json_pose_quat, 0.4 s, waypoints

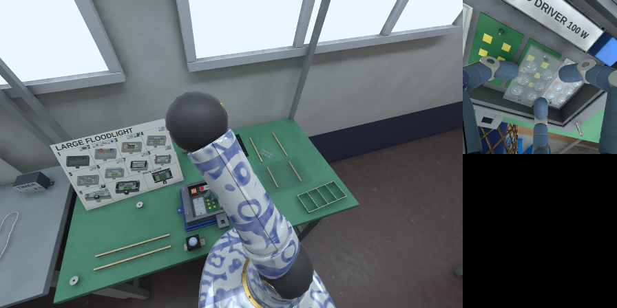R 398 44 855, 1 -9 -100, 0 -100 9, 48, tips 0 -35 136, 26 17 135, -26 17 135. Base. Camera 14 129 1605, 61 -19 -77, -29 -96 0
{"arm": {"position": [0.398, 0.044, 0.855], "rotation": [0.044, 0.999, 0.000, 0.007], "gripper": 0.048, "thumb": [0.000, -0.035, 0.136], "index": [0.026, 0.017, 0.135], "middle": [-0.026, 0.017, 0.135]}, "base": [0.000, 0.000, 0.000]}

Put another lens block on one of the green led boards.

{"arm": {"position": [0.396, 0.044, 0.845], "rotation": [0.051, 0.999, 0.000, 0.007], "gripper": 0.034, "thumb": [0.000, -0.030, 0.135], "index": [0.025, 0.014, 0.134], "middle": [-0.025, 0.014, 0.134]}}
